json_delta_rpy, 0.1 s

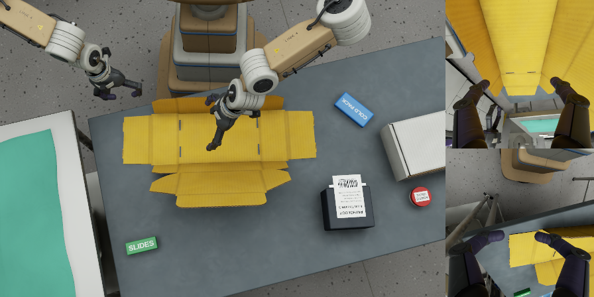R 346 -225 56, 8 23 -97, -7 97 22, 47, tips 0 -32 130, 0 31 131. L 441 23 127, 2 -37 -93, 100 8 0, 108, tips 0 63 146, 0 -62 147. Base. Camera 790 71 1280, -24 -1 -97, -4 100 0

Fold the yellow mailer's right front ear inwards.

{"right": {"position": {"x": -0.2, "y": 1.1, "z": -3.4}}, "left": {"position": {"x": -0.1, "y": 1.0, "z": -7.2}}}
